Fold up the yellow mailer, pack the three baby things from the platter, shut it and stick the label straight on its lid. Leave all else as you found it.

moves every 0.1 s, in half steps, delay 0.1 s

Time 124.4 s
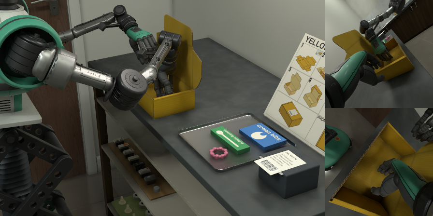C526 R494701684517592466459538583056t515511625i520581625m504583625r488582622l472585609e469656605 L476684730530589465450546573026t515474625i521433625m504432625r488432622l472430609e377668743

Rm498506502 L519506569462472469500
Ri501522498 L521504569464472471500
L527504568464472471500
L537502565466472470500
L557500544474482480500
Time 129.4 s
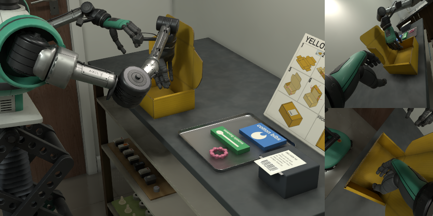C526 R493685679517593467461537584029t515525625i521569626m504568626r487569622l472571609e472653601 L462673737544587476424550541054t515488625i521418626m504419625r488418622l473416609e345665747

R521464438537522507500 L511506457515518517500
R527482436541524507500i500501500 L516508441522526524500
R527488436543526507500 L515508435526530526500
R525490438543526509500 L515508435526530528500
R526490440543526509500 L515510435526530528500
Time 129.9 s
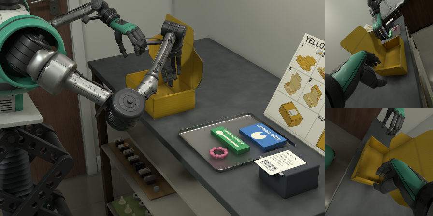C526 R498677665508600498478504598027t515526625i521567625m504568626r487569622l472570609e468658577 L465675725523596484427528563055t515488625i521418626m504419625r488418622l473416609e357662751

R526490442543526507500 L519510434526528528500
R526492442543526507500 L521510436528528528500
R524492444543524507500 L528508440532526526500
R524492446543524507500 L534508443534524524500
R521492452538522505500 L538510447536520523500
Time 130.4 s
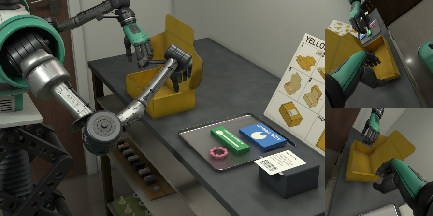C526 R504674652505594534501466594027t515526625i521567625m504568626r487569622l472570609e455663554 L470678710497600507442493581055t515488625i521418626m504419625r488417622l473416609e382658748

R519494458530520504500 L540512451536518523500
R512496475518512503500e470506480 L539510459534516520500
L532508468529514516500
L519504481519508509500
hold
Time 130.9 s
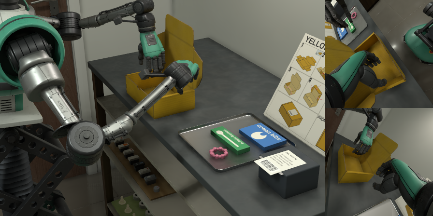C526 R508673645508586550513450586027t515526625i521567625m504568626r487569622l472570609e445666546 L478681700482592536459460582055t515488625i521418626m504419625r488417622l473416609e406650737

R498500502
hold
hold
hold
L498500498
L496498498
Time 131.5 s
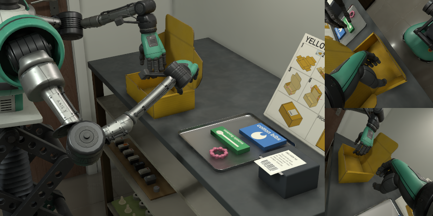C526 R508673646507587549513450586027t515526625i521567625m504568626r487569622l472570609e445666546 L479681700482591537459459581055t515488625i521418626m504419625r488417622l473416609e408649735

L498498498
hold
hold
hold
R529512506518496499500 L512518505
R559526514534492497500 L525536510
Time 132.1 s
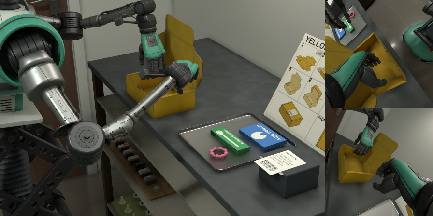C526 R508673646508586550512449585027t515526625i521567625m504568626r487569622l472570609e445666547 L479681700482591537459459582055t515488625i521418626m504419625r488417622l473416609e408650735

R582540522546490497500 L527554510
R590542525550490494500 L523560508
R591538531548492494500 L519562507
R585530540540492495500 L515558507
R566516553524492496500 L511550507
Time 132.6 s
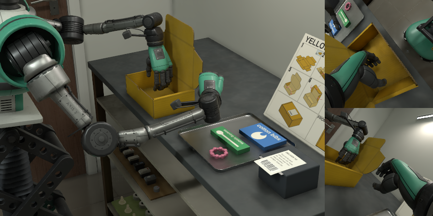C526 R529681653504559581504419559027t515526625i521567625m504568626r487569622l472570609e450677570 L484695702481591537459459581055t515488625i521418626m504419625r488417622l473416609e409652732

R543502565510490499500 L508542505
R511496565500484500500 L506532502
R482496557498480500500 L502524500
R462500527 L500520502500500500500i500498500
R454500495 L498518506i500495500m500498500
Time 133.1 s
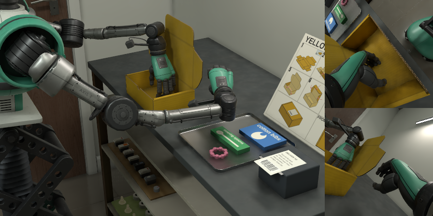C526 R533681669493553585496415552027t515526625i521567625m504568626r487569622l472570609e463667591 L486702702482592536459460582052t515488625i521423625m504420625r488417622l473416609e409655730

R448498476500504500500e445554438 Li500493500
R448492470500508500500e439550432 Li500492501m499496501
R442492474500514500500 Li500491501
R439490483500520500500 Li500490501m499495502
R434490501502526500500 Li500488501m499494502
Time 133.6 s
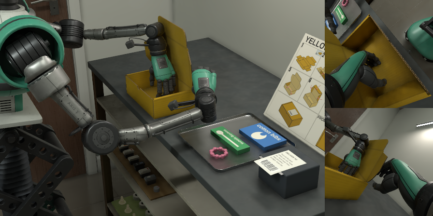C526 R519680663500554584500416554027t515526625i521567625m504568626r487569622l472570609e450679578 L486703702483592535459461582051t515488625i521424625m504421624r488417622l473416609e409655730

R435490517502532500500 Li500488501
R439492539502540500500 Li500487501m499493502
R448494554500546500500 Li499486501
R462496559500544500500i501503501 Li499485500
R480498556500540500500 Li500485500m499493501
